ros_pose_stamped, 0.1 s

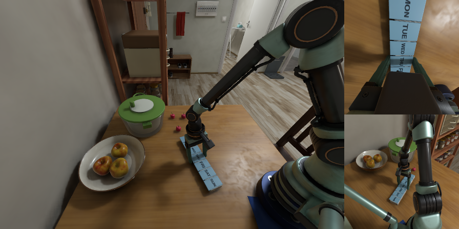R 277 168 22, -16 -9 -98, -15 -98 12, 60. Camera 55 418 518, 68 -38 -63, -49 -87 0
pose: {position: {x: 0.2772, y: 0.1677, z: 0.0224}, orientation: {x: 0.993, y: -0.080, z: -0.074, w: 0.053}}
gripper: {position: 0.0600}

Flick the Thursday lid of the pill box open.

pose: {position: {x: 0.2770, y: 0.1683, z: 0.0235}, orientation: {x: 0.995, y: -0.076, z: -0.047, w: 0.037}}
gripper: {position: 0.0591}
